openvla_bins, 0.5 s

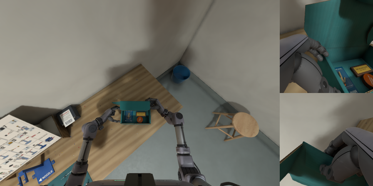R 44 77 719, -100 -4 -8, 1 -93 36, 3, tips 15 38 122, 21 56 124, 5 56 123, -12 41 60, -27 39 54. L -158 171 765, 75 26 61, -9 95 -29, 77, tips 15 -1 125, 25 -93 125, 5 -92 125, -11 -40 66, -27 -38 59. Base. Head 0 69. Camera 851, 0 -36 -93

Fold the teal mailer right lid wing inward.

128 128 128 128 128 128 17 127 117 131 128 134 130 128 136 131 128 128 129 128 128 128 128 128 128 128 128 128 195 128 128 128 128 129 129 128 128 128 128 128 128 128 128 128 128 128 128 128 128
